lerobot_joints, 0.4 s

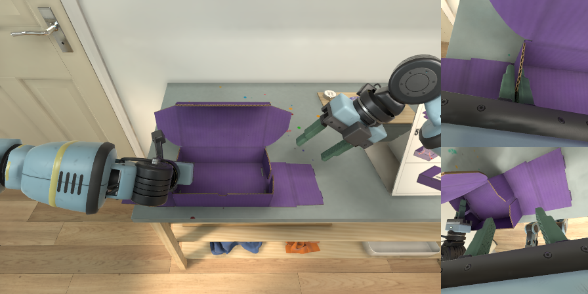R joints 79 50 -46 106 90 -87 59, 498 -212 150, 5 48 -88, -20 -86 -48, 65. L joints 105 33 -112 114 22 -69 98, 539 115 24, 70 -7 -71, -10 -99 0, 2. Torso joints 422. Base. Head 0 50. Camera 182 0 526, 65 0 -76, 0 -100 0
{"right_j1.pos": 79.1, "right_j2.pos": 50.1, "right_j3.pos": -45.9, "right_j4.pos": 106.0, "right_j5.pos": 89.9, "right_j6.pos": -87.0, "right_j7.pos": 58.8, "right_grip.pos": 59, "left_j1.pos": 104.5, "left_j2.pos": 33.0, "left_j3.pos": -111.6, "left_j4.pos": 113.5, "left_j5.pos": 22.2, "left_j6.pos": -68.5, "left_j7.pos": 98.3, "left_grip.pos": 2, "t1.pos": 422.5, "forward.pos": 0.0, "left.pos": 0.0, "turn_left.pos": 0.0, "pan.pos": 0.1, "tilt.pos": 49.8}

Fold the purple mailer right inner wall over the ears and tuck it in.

{"right_j1.pos": 80.8, "right_j2.pos": 48.4, "right_j3.pos": -59.2, "right_j4.pos": 110.1, "right_j5.pos": 70.1, "right_j6.pos": -95.1, "right_j7.pos": 56.8, "right_grip.pos": 59, "left_j1.pos": 104.3, "left_j2.pos": 32.9, "left_j3.pos": -111.8, "left_j4.pos": 113.3, "left_j5.pos": 21.9, "left_j6.pos": -68.7, "left_j7.pos": 98.4, "left_grip.pos": 3, "t1.pos": 422.0, "forward.pos": 0.0, "left.pos": 0.0, "turn_left.pos": 0.0, "pan.pos": 0.1, "tilt.pos": 49.8}
